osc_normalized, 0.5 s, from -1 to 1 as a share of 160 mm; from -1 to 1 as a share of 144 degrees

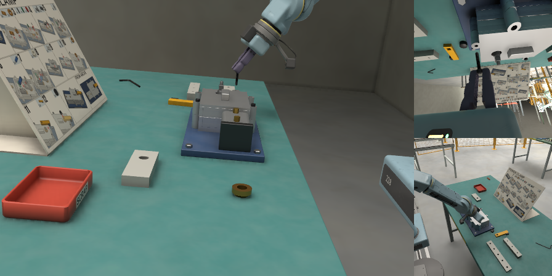R 525 -223 131, 56 10 -82, -18 98 -1, 9. Base. Camera 571 902 317, 1 -95 -31, -100 -4 8

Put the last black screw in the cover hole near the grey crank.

[-0.005, -0.003, -0.024, 0.014, -0.001, 0.010, 0.99, 0.000, 0.000, 0.000]
